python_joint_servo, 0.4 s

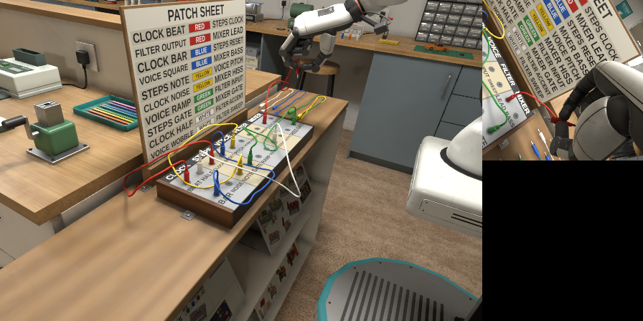R joints 15 -14 138 -108 -25 83, 548 -46 183, 30 -17 -94, 87 46 19, 0, tips 25 53 154, 26 78 156, 10 64 89, -15 61 79, -31 60 72. Torso joints 459. Base. Camera 245 830 421, 40 -76 -51, -87 -50 6
arm.servo_j([0.263, -0.250, 2.401, -1.883, -0.433, 1.455])
arm.gripper.move(0.000)
arm.move_thumb(0.025, 0.053, 0.154)
arm.move_index(0.026, 0.078, 0.156)
arm.move_middle(0.010, 0.064, 0.089)
arm.move_ring(-0.015, 0.061, 0.079)
arm.move_little(-0.031, 0.060, 0.072)
torso.move(0.459)
base.move(0.000, 0.000, 0.000)

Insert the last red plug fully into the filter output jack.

arm.servo_j([-0.067, -0.327, 2.514, -1.791, 0.100, 1.294])
arm.move_thumb(0.026, 0.061, 0.150)
arm.move_index(0.028, 0.070, 0.152)
